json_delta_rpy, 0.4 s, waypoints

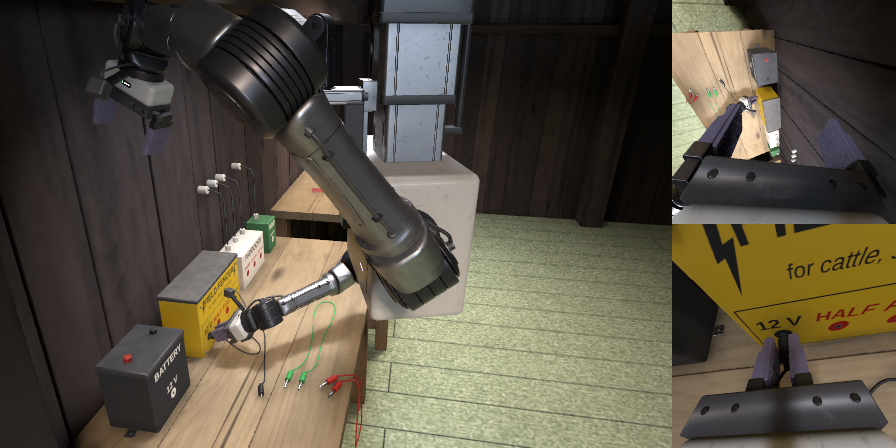R 435 -329 65, 84 -25 -48, -29 -96 0, 15. L 485 31 734, 38 -18 -91, 79 -45 42, 94. Base. Camera 243 834 887, -12 -91 -39, -99 13 0

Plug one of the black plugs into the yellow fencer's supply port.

{"right": {"position": {"x": 18.1, "y": -7.0, "z": 4.3}, "rotation": {"roll": -0.5, "pitch": -1.3, "yaw": 0.0}, "grip": 0.00}, "left": {"position": {"x": 0.9, "y": -0.2, "z": 0.6}, "rotation": {"roll": 0.0, "pitch": -0.1, "yaw": 0.0}}, "base": {"forward": 0.1, "left": -0.1, "turn_left": 0.0}}
